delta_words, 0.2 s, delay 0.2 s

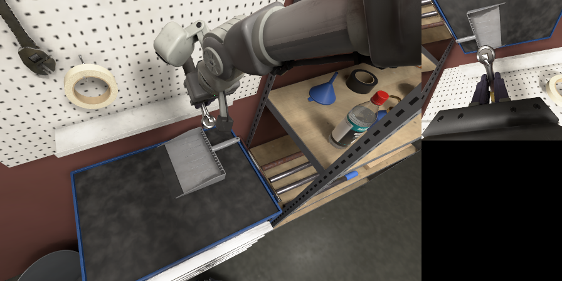R -1 380 371, -19 89 42, -91 0 -41, 15. Camera 1766, 4 83 56, 100 -5 0

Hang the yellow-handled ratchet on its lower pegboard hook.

R left 2 down 10 away 4 tipaway 0 close 15
